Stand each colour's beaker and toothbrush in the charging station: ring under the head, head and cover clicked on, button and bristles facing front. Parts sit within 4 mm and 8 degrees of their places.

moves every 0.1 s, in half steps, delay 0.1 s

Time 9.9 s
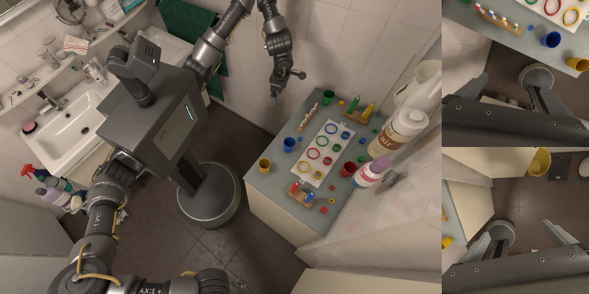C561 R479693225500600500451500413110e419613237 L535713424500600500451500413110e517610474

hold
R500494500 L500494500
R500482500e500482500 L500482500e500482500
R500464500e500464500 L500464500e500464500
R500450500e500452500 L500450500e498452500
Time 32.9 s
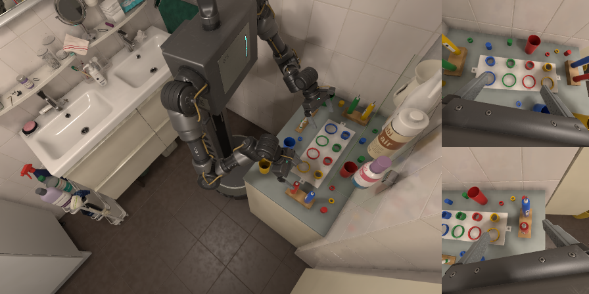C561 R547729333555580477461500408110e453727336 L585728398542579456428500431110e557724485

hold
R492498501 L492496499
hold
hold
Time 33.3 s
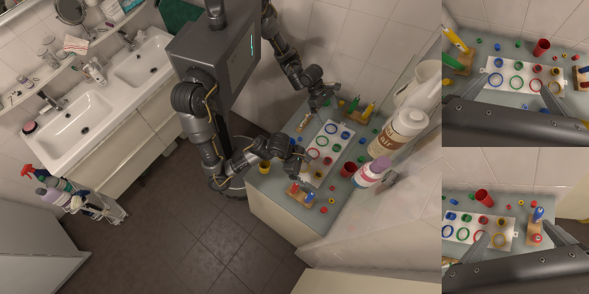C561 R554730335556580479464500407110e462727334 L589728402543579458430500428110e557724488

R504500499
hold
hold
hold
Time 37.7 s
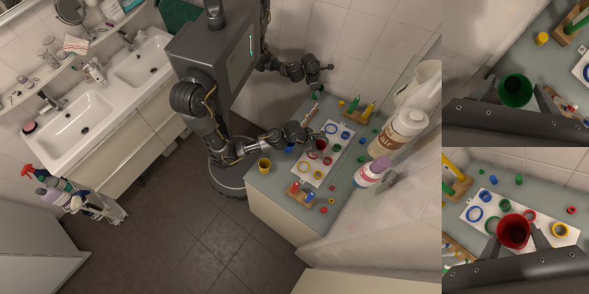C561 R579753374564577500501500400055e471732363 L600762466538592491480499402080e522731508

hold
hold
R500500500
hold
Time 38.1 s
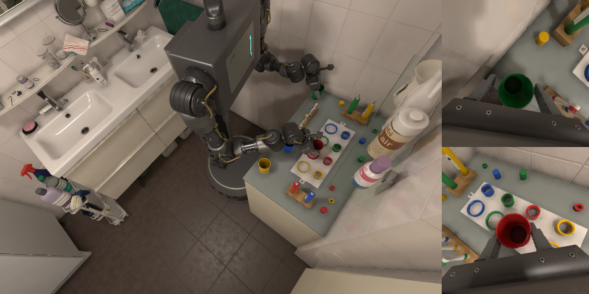C561 R578755375563577503504500400055e468733367 L600763467539592492480500402080e522732508

hold
hold
R500506500498500502500e503500481
R500512500496500503500e502498473
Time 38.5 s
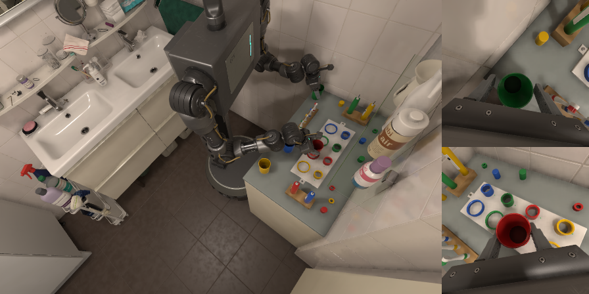C561 R577755375563577503504501400055e468733367 L600763466539592492480500402080e522732508

R500516498
R498518498
R498518500
R498516502
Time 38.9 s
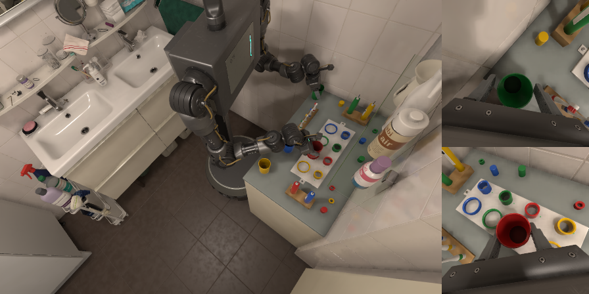C561 R577759375563578502504499400055e468733363 L600763466539592492480500402080e522732508

hold
hold
hold
R500500498500500500518 L500500500500500500474
hold
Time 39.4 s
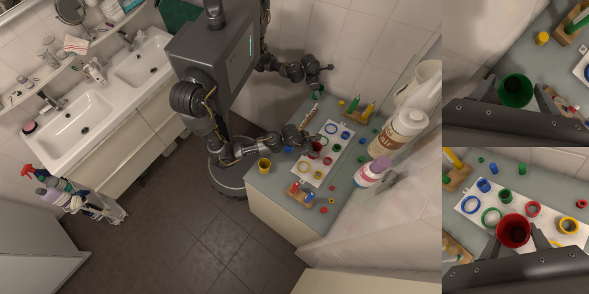C561 R577760375563578502504499400055e467733363 L600763466539592492480500402080e522732508

R500500500
hold
hold
hold
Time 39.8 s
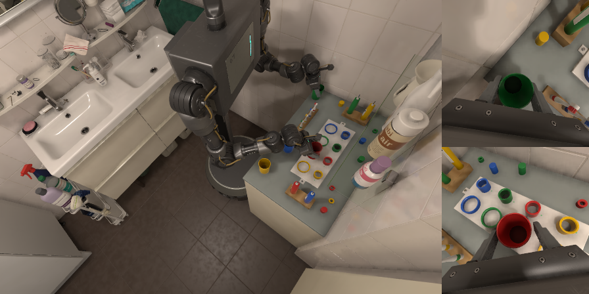C561 R577760375563578502504499400073e467733363 L600763466539592492480500402057e522732507

R492490499 L501490496500500500497
R475472497500500498500 L506474487500504500500
R454460488500500488500 L513466466502508500500
R433458473500498474500 L519470435500512500500
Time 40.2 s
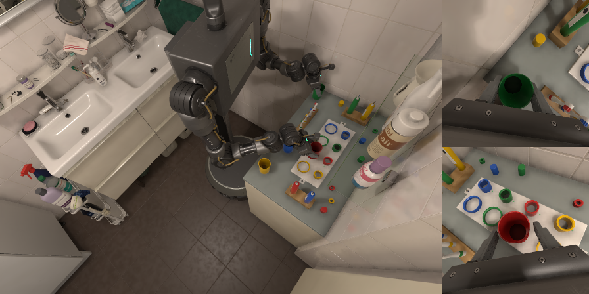C561 R574757375564577502504499400073e466733363 L601760465539592491478500402057e525730511

R416464462501498465506 L519478408500516500500
R400470454503502465500e347492476 L516484387500520500500
R392476455504506469500e344480486 L509488383500522500500
R387484460503510475500 L501490383498524500500
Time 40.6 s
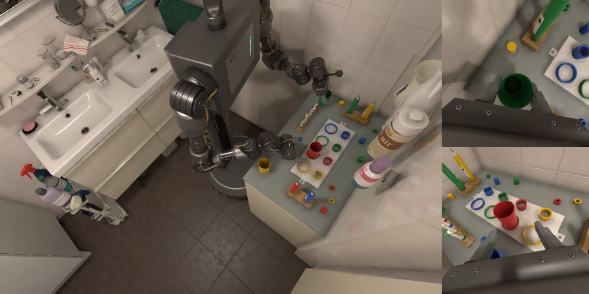C561 R557750367578562502504499400079e443733358 L604756446537592488467501405057e538729507

R384492466499514482500 L494490386498524500500
R380500469499518490500 L483490385500526500500
R381510473500522498500 L473490385500528500500
R385520476501524504500 L463490386498530500500
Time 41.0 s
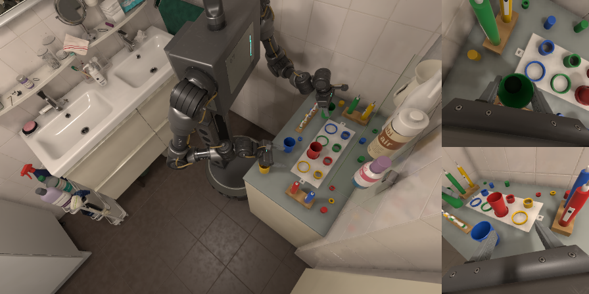C561 R534749361584554495494500400079e414726361 L602754424535592482452501412057e544729492

R400534482501524508500 L458492391498530498500
R426546489501524510500 L455494401500528498500e497498436
R453554495501518510500 L461498411500526500500e491498437
R479552497 L472504421500524502500e478500434
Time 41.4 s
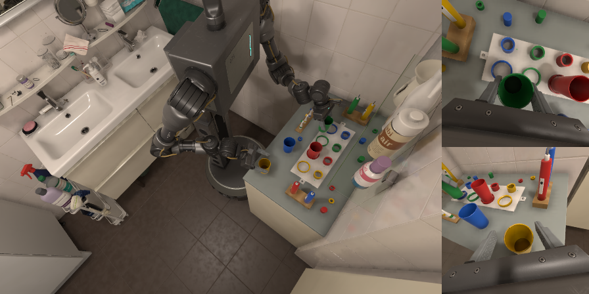C561 R516756358579558482478500402079e396717373 L594753403531592475436501423057e545729479

R496538499 L485512436498520500500e467502438
R502518498 L499516454498514500500e466502448
L506516473500508500500e473500464
hold
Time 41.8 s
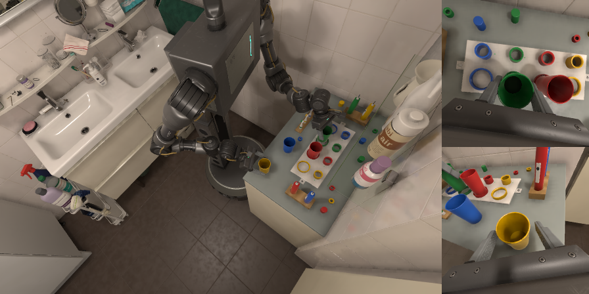C561 R515762357578559481477500403079e396717376 L592756391527592471427500432057e539729466

hold
R500500502
hold
hold
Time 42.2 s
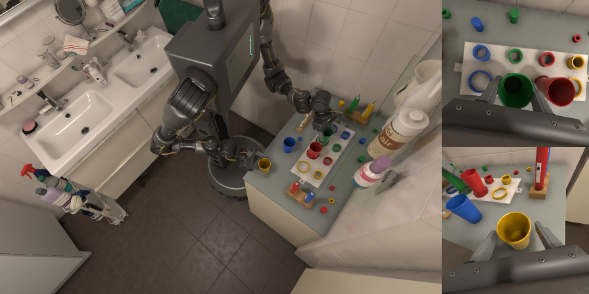C561 R515762358578559481477500403079e396717376 L592756390527592471426501433057e538729464

hold
L500504500
L500508500
L500514498
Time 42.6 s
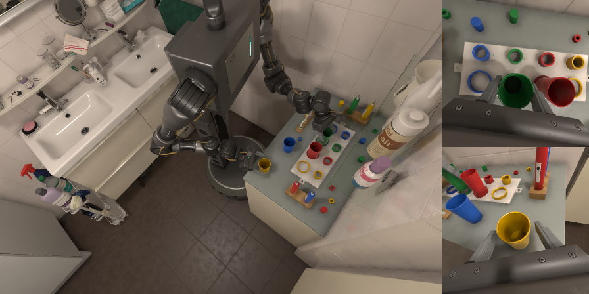C561 R515762357578559481477500403079e396717376 L592757390527592471426501433057e538729464

L500518498
L500518500
L500516502
L500508502
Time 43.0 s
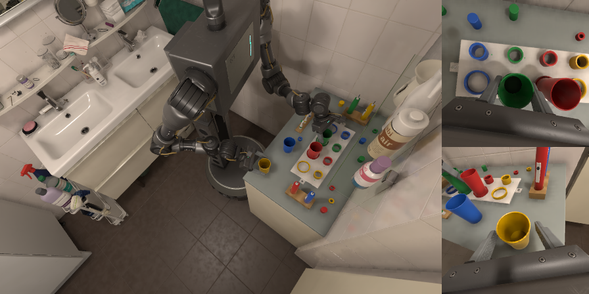C561 R515762357578559481477500403079e396717376 L592760390527592471426501432057e535729463

L500504500
hold
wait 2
R500500500500500500472 L500500500500500500517
hold
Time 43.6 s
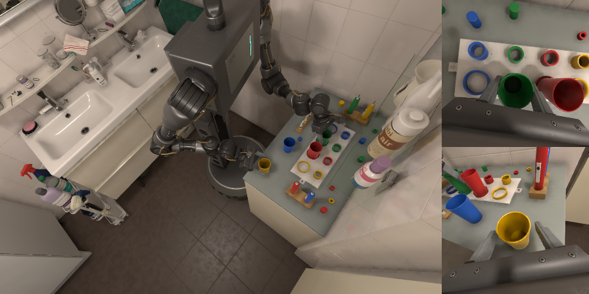C561 R515762357578559481477500403079e396717376 L592761390527592471426501432057e533730463

hold
hold
hold
hold
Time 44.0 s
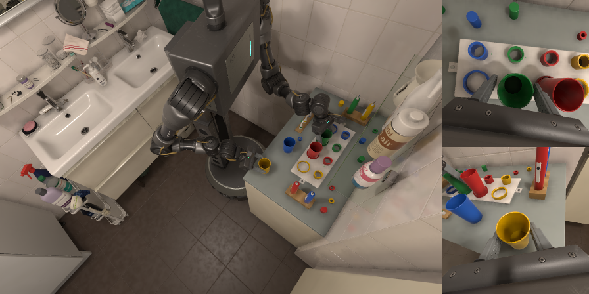C561 R515762357578559481477500403055e396717376 L592761390527592471426501432074e533730463

R508494499 L500486500
R520482499500502500500 L500466500
R544474500500504500500 L505448505495496495500
R575476499500506500500 L514440514488486490500
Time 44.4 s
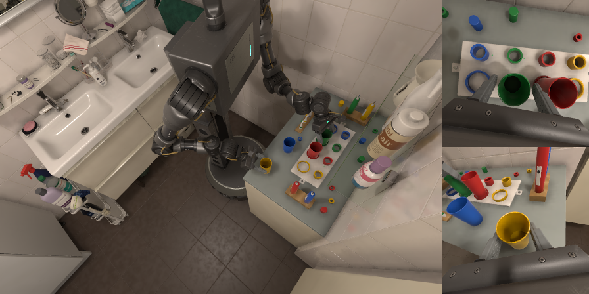C561 R517760357578559480476500403055e397718376 L592757390528592471426501432074e536729464

R601478502 L529446532481478482500
R614478504500498500500 L544462554481474481500
R616480505502494502500 L555484575483476482474
R614484504502488500500 L560496582488478484500
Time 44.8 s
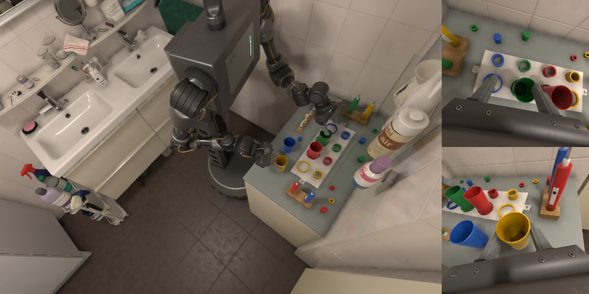C561 R537756357578559480475500403055e415727382 L599747398542584466437501422074e544729475

R604492503500486500500 L561504584490480487500
R589498499500484500500 L558506579495482491500
R572504498500486500500 L548510570497488494500
R556506496500488500500 L543506557500492498500
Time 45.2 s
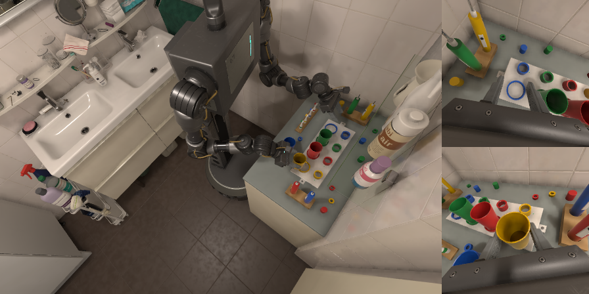C561 R557754358579560487484500401055e436733376 L610748414553579467447500415048e532732479

R536506497500492500500 L528506540
hold
R502502500
hold
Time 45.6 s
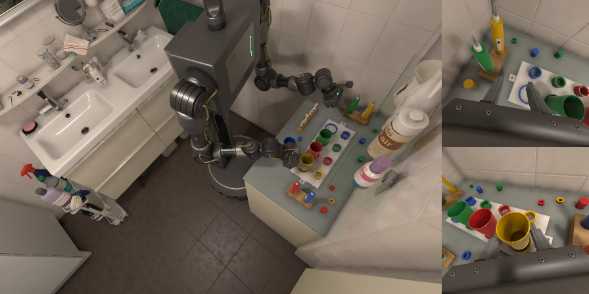C561 R564755357580560491488500401055e443734369 L615749420553578468449500414048e525733473

hold
R498504502500500498500 L515502520502498502500
R498508502497500496500 L532504542503498506500
R498514502497500496500 L551504561506500511500
